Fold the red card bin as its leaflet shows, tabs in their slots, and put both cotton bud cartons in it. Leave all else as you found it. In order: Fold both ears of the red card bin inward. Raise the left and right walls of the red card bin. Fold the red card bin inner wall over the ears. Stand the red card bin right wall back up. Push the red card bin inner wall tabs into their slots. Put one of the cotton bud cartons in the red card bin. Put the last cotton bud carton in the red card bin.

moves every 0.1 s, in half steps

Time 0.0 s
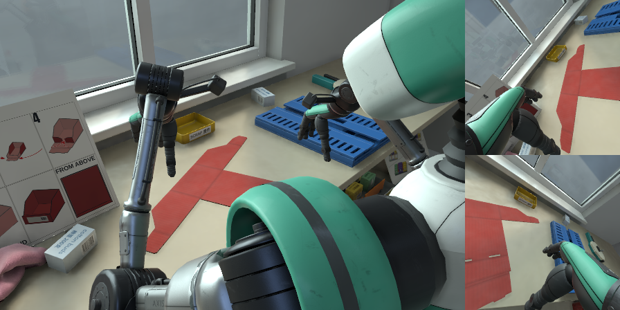C531 R554625467500600500466500594096t515488623i521606624m504606625r487607622l472604602e618626404 L467603422500600501535501406096t515512623i521394624m504394625r487393622l472396602e463620346

hold
B500498502
B500492507
B500485515
L505498502 B501477522
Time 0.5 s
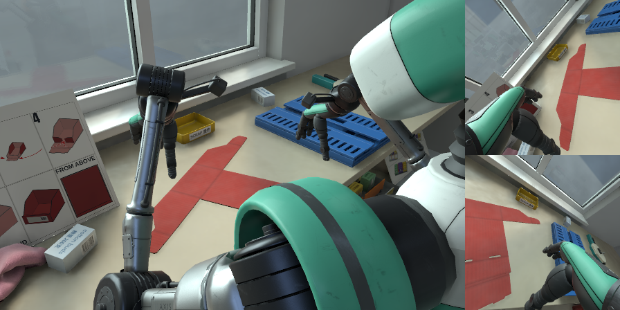C531 R553625468500600500463500593096t515488623i521606624m504606625r487607622l472604602e619626406 L468603420500600501538501407096t515512623i521394624m504394625r487393622l472396602e465620345

B501470529
B501463536
B502457542
B503451547
B503446552
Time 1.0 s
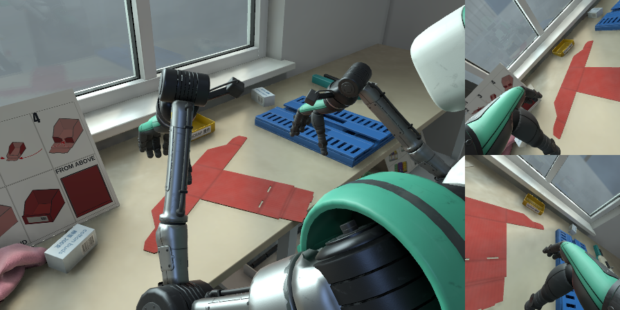C531 R552625473500600500451500587096t515488623i521606624m504606625r487607622l472604602e625626421 L473603415500600501549501413096t515512623i521394624m504394625r487393622l472396602e481620340

B503441557
B504438560
B504436562
B504434564
B504433565
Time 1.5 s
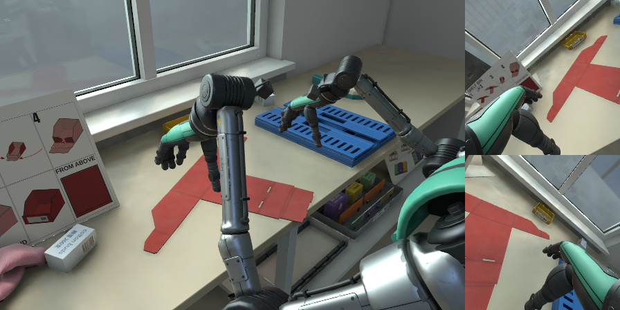C531 R547625482500600500431500572096t515488623i521606624m504606625r487607622l472604602e630626447 L485603406499600501569501428096t515512623i521394624m504394625r487393622l472396602e508620335

B505434564
B505435563
B504437561
B503440558
B503444554
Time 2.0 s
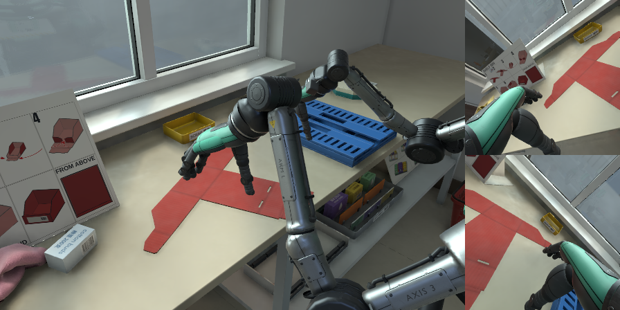C531 R540625489500600500416500555096t515488623i521606624m504606625r487607622l472604602e629626474 L497603401499600500584501445096t515512623i521394624m504394625r487393622l472396602e536620337

B503449549
B502455544
B501461539
B501467532
B501474525
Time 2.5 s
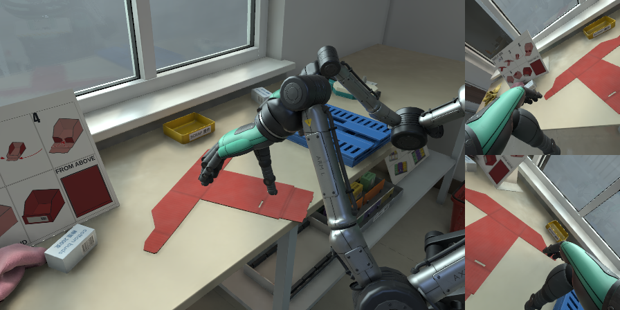C531 R535625492500600500409500542096t515488623i521606624m504606625r487607622l472604602e625626492 L506603399499600500591501458096t515512623i521394624m504394625r487393622l472396602e555620342

B501481518
B500489510
hold
hold
hold
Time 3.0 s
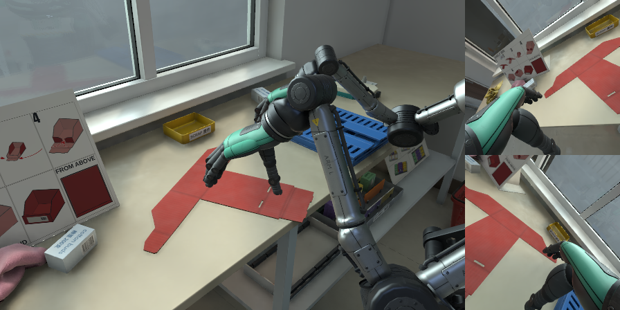C531 R534625492500600500408500540096t515488623i521606624m504606625r487607622l472604602e624626496 L507603398499600500592501461096t515512623i521394624m504394625r487393622l472396602e559620343

hold
hold
hold
Li499500500m500513500r500505501
Li496500500m500539491r500528499l501515506
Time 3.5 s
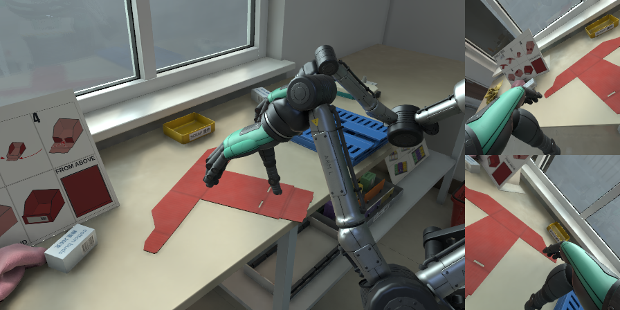C531 R534625492500600500408500540096t515488623i521606624m504606625r487607622l472604602e624626496 L507603399499600500592501461096t515512623i521394624m504402625r487396622l472396602e559620343

Li495500500m501556468r501560478l505546502
Li495500500m502546454r502559452l507563478
Lm502523460r504534448l506547454
Lm501506479r502508467l504519457
Ll500500479
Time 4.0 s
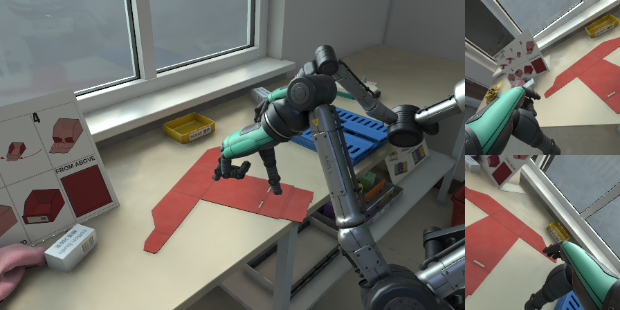C531 R534625492500600500408500540096t515488623i521606624m504606625r487607622l472604602e624626496 L507603399499600500592501461072t515512623i515395624m506456575r490460568l479462563e559620343

Lr500499497l500498495
Lr500500499l501500498
Lr500500499l501500498
Ri498500500m500487500r500495501
Ri496500500m500461491r500472499l501485506 Ll500500499
Ri495500500m501444468r501440477l505454502
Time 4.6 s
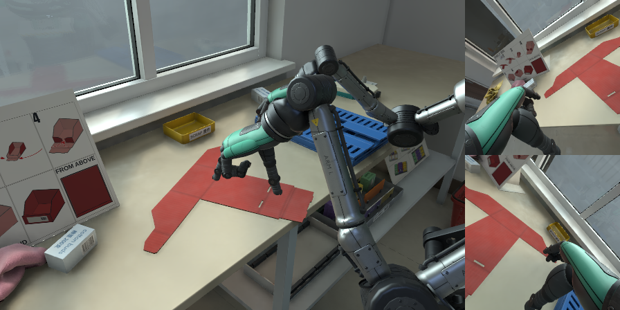C531 R534625492500600500408500540089t515488623i518605624m504578621r487588622l472595606e624626496 L507603399499600500592501461072t515512623i515395624m506456575r490460566l479461560e559620343

Rm502454454r502442452l507437477
Ri498500500m502477460r505466448l506453454
Rm501494479r503492468l504481457
Rr500500488l500499479
Rl501500496
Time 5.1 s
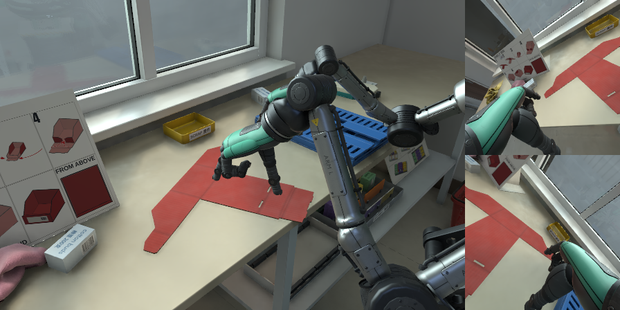C531 R534625492500600500408500540072t515488623i516605624m506544575r490540567l478538562e624626496 L507603399499600500592501461072t515512623i515395624m506456575r490460566l479461560e559620343

Rl501501498
Rl501500498
R497500504t500501500l500501498 L494504501t500497501i500502501
R487500518t500508502i500492502m500500498r500500499l500501498 L475516509e495488482
R474498532t500503501i500497501m500500499l500501500 L456528515t500497501i500504502e492486481
R470498537t500503501i500497501 L448534517t500497501i500507502m500500499
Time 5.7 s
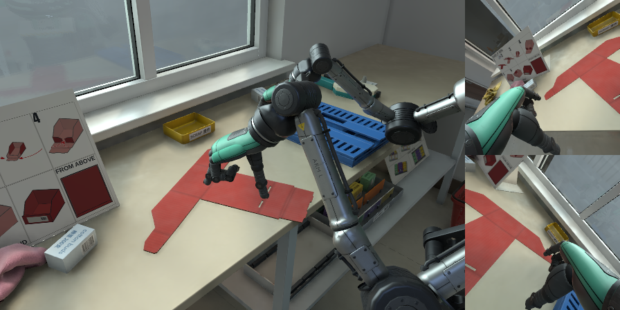C531 R531625497501600500408501540066t515492624i516601625m506544574r490540566l479539559e622624496 L500608401500600500592500461067t515509624i515398625m506456575r490460566l479461560e558619341

R470502537t500502500i500498500m500500501 L447536519500500500500t500499500i500502500
R470500537t500509502i500490502m500500499l500500499 L447534519t500496501i500503501
R471500538t500502500i500498500m500500501l500499500 L449536518t500488502i500512502m500500498r500500498l500500498
R471500538t500502500i500498500 L446538517t500497500i500504500m500500501r499500500l501500500
R470502537t500512501i500488501m500500498r500500498l500500498 L446538517t500498499m500500501r500500501l500500501
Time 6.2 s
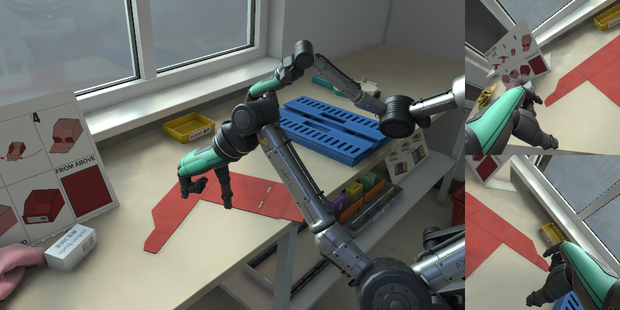C531 R523625507501600500408501540057t515497625i516595626m506544574r490540566l479539560e618620498 L486617406500600500592500461054t515501625i515408627m506457574r490460565l479461559e556618345

R470502537t500500499i500499499m501500500r500500501l501500500 L444538518t500501498i500497498r500500501l500500501
R469504539t500501499i500499499m500500501r500500501 L445540520t500498499i500502499
R469506539t500498499i500502499m500500501l500500501 L447540519t499495500i500504500
R469516539t500503499i500496496 L447540519t499490501i500508501m500500499r500500499l500500499
R469528539t500504498i500495495 L444540518t500498500i500501500m501500500r500499500l501500500
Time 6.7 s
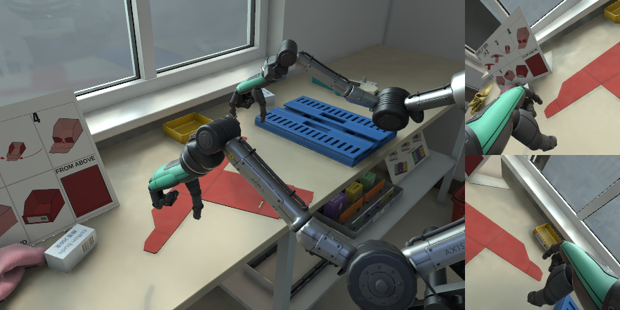C531 R514628518501600499408501540049t515503624i516588624m506544574r490540566l479539560e613614498 L471628411500600500592500461046t515495625i515412626m506456574r490460566l479461559e554615352

R469540539t500504496i500495492 L442544519t500498497i500504493m501500500
R469550539t500505493 L443544521500500500500t500497492m500500501
R471548536t500504493 L451538519i500503492m499500500
R484530520t500506499i500495498r500500499 L472522511t500494496i500502500
Rt498501499i499500500r499500500 Lt499501500i500500498
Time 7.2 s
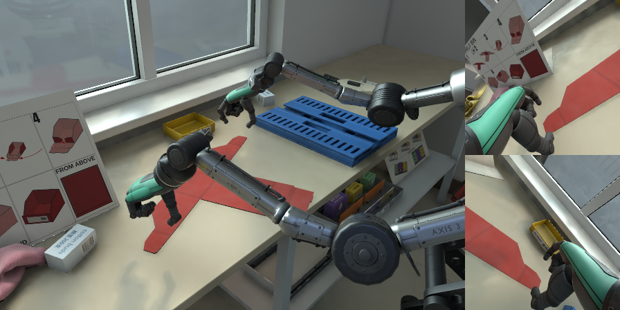C531 R507639526501600499408501540038t515510618i516582616m506544574r490540566l478539559e609610497 L460637415501600499592499461039t515490617i515416619m506456574r490459566l479461560e551609361

R502498499t499500499i499501500 Lt498500499i500500499
Rt500499497 Lt498501498
Lt501500498
R500502500i500499498r501500500 Li500501498
R501520502t500502500i500498500 L500518500t502498500i500503499
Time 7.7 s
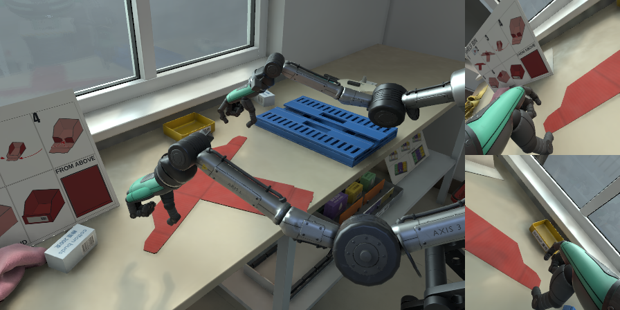C531 R508639526500600500408500540039t515510615i515583616m506544574r490540566l478539560e609611497 L460637415500600500592500461040t515491616i515416616m506456574r490459566l479461560e551609361

R501542502t500500499i500500499 L501540502501500502500t501500499i500500499
R501554502t500502500i500498500 L500552504t500497499i500502500
R501550502t500508499i501492498m500500498r500500498l501500498 L499550503t500492499i500507499m500500498r500500498l500500498
R501542502t500502496i500498496m500500501r499500500l501500500 L500540500t500498496i500502497m501500500r500501500l499500500
R500530500t501504499i501497499m500499500 L502530499t500497499i500503499m501500500r500500499l500500499
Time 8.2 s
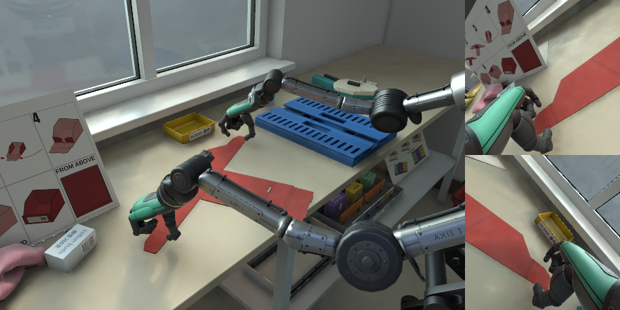C531 R508651527500600500408501540031t515515613i515578613m506544574r490540565l479539559e611614496 L459649415500600500592500461032t515485613i515421614m506456573r490460565l479461559e553613361

R502522499501500502500t500496499i500504499m500500501r500500501l500500501 L501522502t500505499i500496499m500500501r500500501l500500501
R502520499t500498498i500502498 L500520500t500499500i500500499
R501518502t500499498i500502500 L502518499t500503499i500497499
R501520502t500507499i500493499m500500499r500500499l500500499 L502520499t500497497i500501499
R498518501t501515498i502485496m500500497r500500497l500500497 L500522500t501489498i502511498m500500498r500500498l500500498
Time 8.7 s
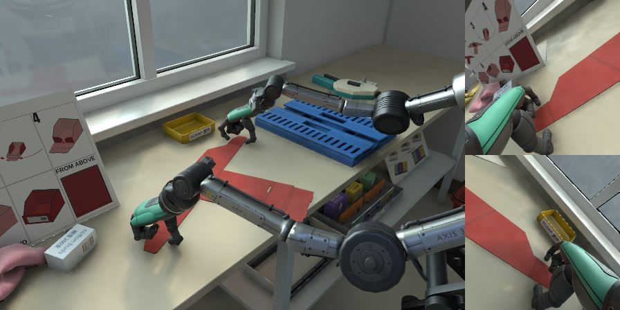C531 R508654526499600500408499540033t515514611i515580612m506544574r490540566l479539559e611615495 L460652415499600501592501461034t515487611i515419612m506456574r490460566l479461560e554614361

Rt501517497i502482494l501500497 Lt502480495i503520494m500500497r500500497l501500497
Ri502489496m500500497r500500497 Lt502481496i503520494m500500497
R499514503t503511494i502492494m500500497r500500497l501501497 Lt502486494i503513492m500500497r500500497l501499497
Rt502506496i501497496m500500497 Lt502490494i502509494m500500497r500500497
R499510503t501500497i500502498m500500497r500500497 L500510500t501495496i501504496m500500497l500500498
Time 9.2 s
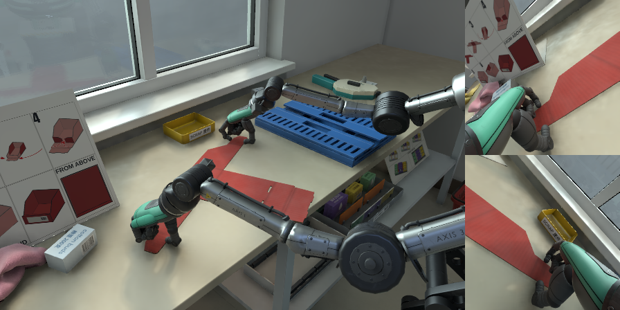C531 R508656526499600500408499540024t516520607i517573607m506544568r490540561l479540554e611616495 L459653415499600500592501461024t516480607i517427607m506456569r490460561l479460555e554614361

R498502501t501500499m500500497r500501498l500501499 L501502502t500500499i499499500m500500497r500500497l500500498
Rm500500501r499501501l500500501 Lt500501500i499498501m500500497r500499498
Rm500500503r499501503l500499503 Lm500500501r499499500l500499500
Rm500500505r500500504 L500500500i500499500m500500503r499500503l500500503
Rl500499503 Lt500503500i500496500m500500506r500501504l500501503
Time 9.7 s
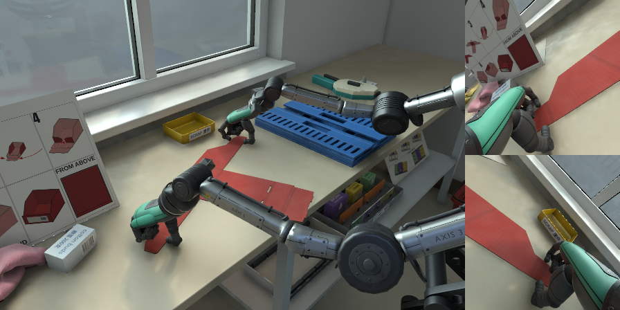C531 R508656527500600500408500540024t516519606i517574607m506543570r490541562l479539556e611616495 L460653416499600500592501461025t516481607i516426607m506456568r490459560l479460555e554614361

Rr500500502 Lt499504501i499494501m500500506r500500503l500501502
Rm500500501 Li499494501r500500502l500500502
Rm500500501 Li499495501r500500502l500500502
R500502500 L500504500t500501500r500500502
R500506500 L500508500r500500502l501500501
R500508500 L500510500l501500501
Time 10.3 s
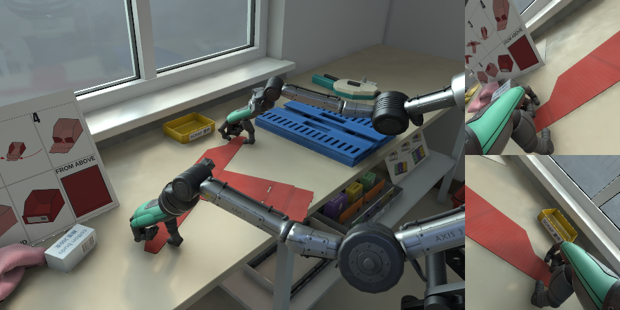C531 R508656527499600500408499540024t516519606i517574607m506544573r490540564l479539558e611616495 L459653416499600500592501461032t515485607i516420608m506456574r490460565l478461559e554614361

Lt501500500i500499501
R500508500
Li500500501
hold
L500508500t501501501
L500506500i500501502
R500506500
Li500501501
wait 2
Rt500501500i500499500 Lt501497499i501504499
Rt500504500i500496500m500500498r500500499l500501499 Lt501495499i501505499
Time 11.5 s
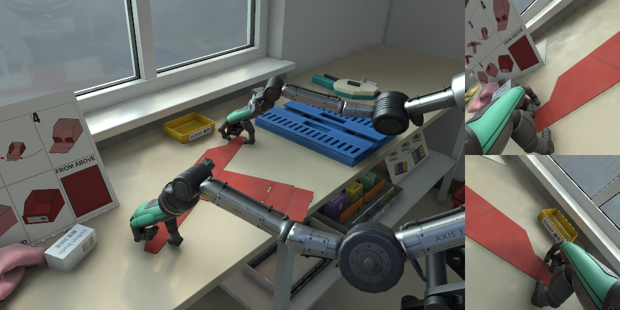C531 R508656526499600500408499540024t516520606i517574607m506544573r490540564l479539558e611616495 L459653416499600500592501461030t516484607i516422608m506456574r490460566l479461559e554614362

Rm500500497r500500497l501501497
Rm500500497 Lt500495499i500505500
Rm500500497r500500497 L500504500t500496499i500505500
Rm500500497r500501497l500500498 Lt500497500
Rm500500497 Lt500500499i500501500
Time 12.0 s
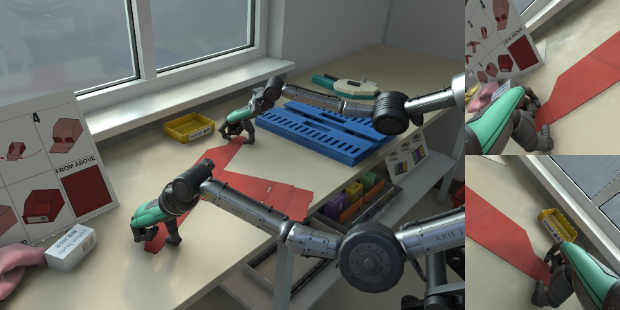C531 R508656526499600500408499540024t516520606i517573607m506544568r490541560l479540554e611616495 L459653416499600500592501461024t517480607i516427608m506456574r490460566l479461559e554614362

Lt500497499i501503499m500500498r500500498l500500498
L500502500m500500497r500500497
R500500500 L498496501i501504499m500500497l500500497
R500494500 L496488502498502501500m500500497r500500497
R500486500502500499500 L497482504t500496499i500505499m500500497r500500497l501499498
R499478498504500498500t501505499i501495499m500501499r500501499l500501499 L499476503496500502500t500495499m500500497l501499498
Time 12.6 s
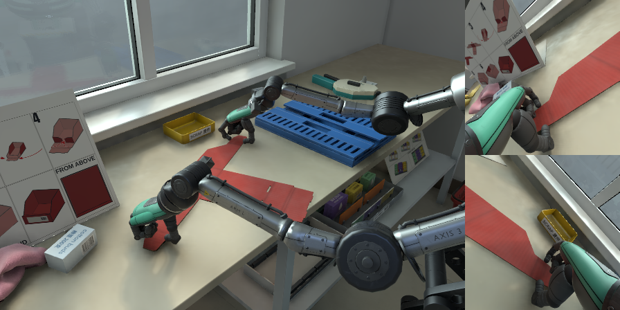C531 R508655527500600501408500540023t516520607i517573607m506544566r490541559l479540554e611616495 L459652416499600499592501460024t517480607i517427607m506456570r490460562l479460556e553614362

R499472498505498497500 L502472504m500500497r500500497l501499498
R500470496505498497500t501506499m500501498r500501498l500501498 L502468504496500502500
R498466492505500497500 L503464505494500501500m500500497r500499497l500500498
R496460488505500497500 L505458509492500502500
R495454487508500498500t500506498m500500498r499501498l500501499 L508454514493500504500i501505499m500500497r500499498l500500498
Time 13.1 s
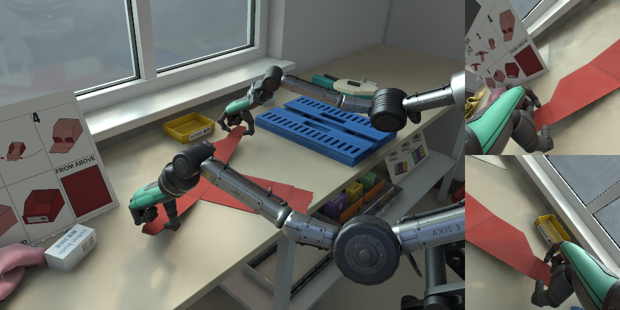C531 R507646525502600506408500539024t517520607i517573608m506545564r490542557l478541552e610613495 L459643417497600494592500460024t516480607i517427607m506456565r490459558l479460553e552611363

R493450483508500498500 L507452517493500504500
R491448480507500496500 L509450520492500502500
R491448475509500495500 L511450526490500503500m500499499r499499499l500499499
R489450470509500495500 L513450529490500503500
R487452466509500495500 L514452531491500505500
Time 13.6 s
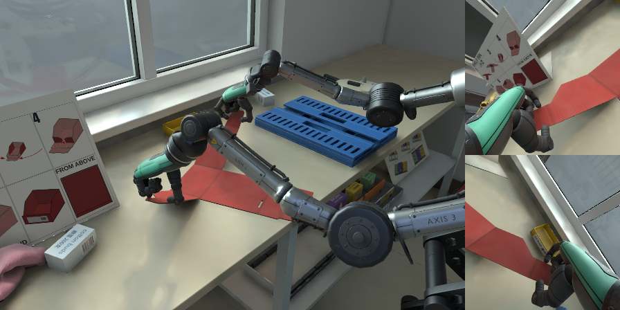C531 R505632520505599513408500540024t516521607i517573608m506545562r489543556l478542551e605608494 L462629422494599487592500460024t516480607i517427608m506455563r490458556l478459551e550606367

R486456465509500495500 L514456535491500505500
R485460463509500495500 L515458537490500503500
R483462459509500495500 L518460542492502502500
R484468461507500496500 L516466539492500502500
R489480474 L510482524
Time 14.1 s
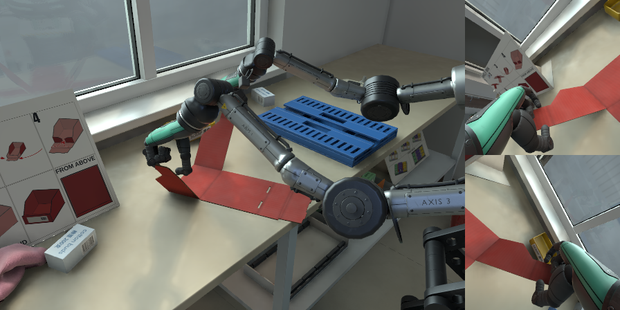C531 R501621511509597521408500540024t516521607i517573608m506545562r489543556l478542551e599602489 L466618432491597479592500460024t516480607i517427608m506455563r490458556l478459551e549599375

R497494490502500499500 L504494507498500501500
hold
R500502500 L500500500
hold
Rt501504499i500496499 Lt501496499i500504499r500499500
Rt500501500i500499500 Lt500499500i500501500
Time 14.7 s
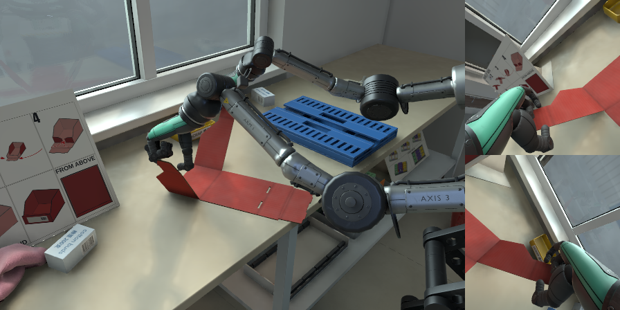C531 R501621510509597522408500540024t516521607i517573608m506545562r489543556l478542551e598601488 L467618433490597478592501460024t516480607i517427608m506455563r490458556l478459551e549599376

Rt500499500i500501500 Lt500501500i500499500r500501500
Rt500498500i500502500 Lt500502500i500498500r500501500
Rt500497500i500503500 Lt500503500i500497500m500500501
Rt499493503i499507503m500499505r500498504l501498503 Lt499507504i499492504m500501505r500502503l501502503
Rt499492507i499508507m500499506r500499503l501497504 Lt499508507i499491507m500500506r500501506l500502505
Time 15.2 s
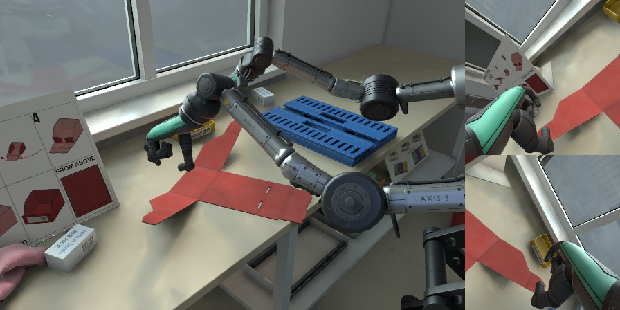C531 R501621510509597522408500540029t516517607i516577609m506544563r489543556l478542552e598601488 L466618433490597478592500460030t516484608i516423609m506456564r490459557l478459552e549599376

Rm500501507r500498507l500499503 Lm500500506l500501504
Rm500500506r500500504l500500502 Lm500500506r500500503l500500502
Rm500500505r500500502l500500502 Lm500501505r500500502l501500502
Rm500499504r500500502 Lr500500502
Rl501500502 Lm500500502r500500502
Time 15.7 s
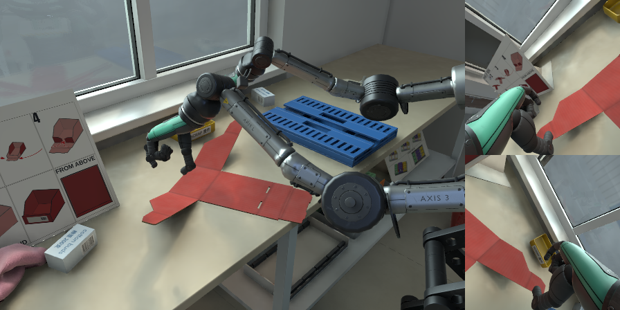C531 R501621510509597522408500540038t515511614i515583615m506544574r490541563l478540557e598601488 L467618433490597478592500460039t515490614i515416615m506457574r490460564l479461557e549599376

Rr500500502 Lr500500502l500500502
Rr500500502l501500502 Lr500500502
Ll500500502
Lr500500501
Rr500499501l500499501 Lt500502503i499497504
Lt504509508i499489509
Lt499516509i500486509
Lt498518506i501486505
